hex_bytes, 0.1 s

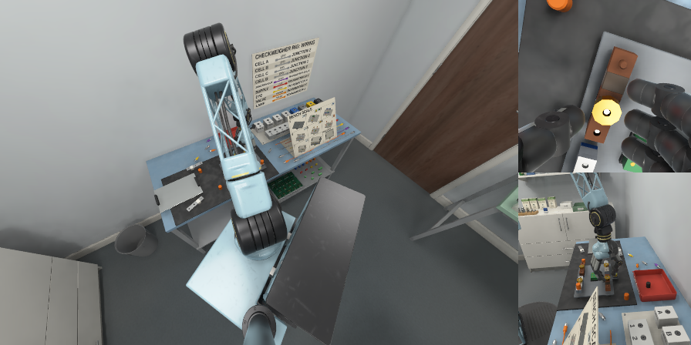R -94 870 802, 0 100 1, 71 1 -70, 36, tips 0 -31 176, 30 28 178, 0 29 178, -30 28 178. Base. Camera 967, 0 82 57, 100 0 0

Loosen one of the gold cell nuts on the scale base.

8067FC8048027F9A87C38800800800800800800800800800800800800800800800
